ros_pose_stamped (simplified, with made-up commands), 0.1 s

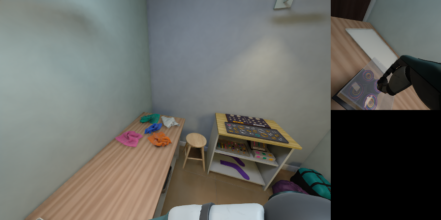R 94 425 941, 0 -2 -100, 11 99 -2, 11, tips 15 28 125, 15 64 125, 7 45 62. Base. Camera 32 177 1530, 90 4 -44, 4 -100 0
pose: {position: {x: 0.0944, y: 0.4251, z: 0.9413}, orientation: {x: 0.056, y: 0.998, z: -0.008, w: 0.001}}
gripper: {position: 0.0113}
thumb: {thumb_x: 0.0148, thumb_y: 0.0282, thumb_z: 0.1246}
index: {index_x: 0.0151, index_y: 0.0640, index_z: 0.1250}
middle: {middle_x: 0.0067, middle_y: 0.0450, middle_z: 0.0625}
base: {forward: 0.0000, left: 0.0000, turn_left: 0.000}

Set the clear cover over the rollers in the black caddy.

pose: {position: {x: 0.0954, y: 0.4249, z: 0.9214}, orientation: {x: 0.056, y: 0.998, z: -0.009, w: 0.000}}
gripper: {position: 0.0000}
thumb: {thumb_x: 0.0163, thumb_y: 0.0420, thumb_z: 0.1212}
index: {index_x: 0.0169, index_y: 0.0518, index_z: 0.1212}
middle: {middle_x: 0.0067, middle_y: 0.0450, middle_z: 0.0624}
